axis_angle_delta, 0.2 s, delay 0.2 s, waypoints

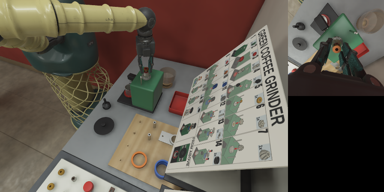R 648 -145 1018, 0 0 -100, 87 49 0, 31. Camera 879 -715 1491, -26 61 -75, 93 37 -2

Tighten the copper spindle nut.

position: 0.0 0.0 -0.1; rotation: 0.00 0.00 1.00 50.0
